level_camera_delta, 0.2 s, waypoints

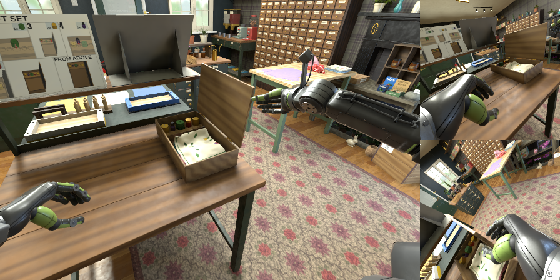R 163 249 624, -80 32 51, 60 28 75, 26, tips 15 26 124, 21 68 125, 4 67 125, -12 68 122, -27 69 110. L -290 375 277, 40 83 39, 16 35 -92, 31, tips 15 -24 124, 21 -69 125, 4 -70 125, -12 -70 121, -27 -72 109. Base. Head -28 34. Camera 550, 0 56 83, 100 -1 0

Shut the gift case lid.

R493500517499500501501t500500500i500499500m500500500r500499500l500499500 L500500500500500500499t500500500m501499500r500500500l500500500 B500500500
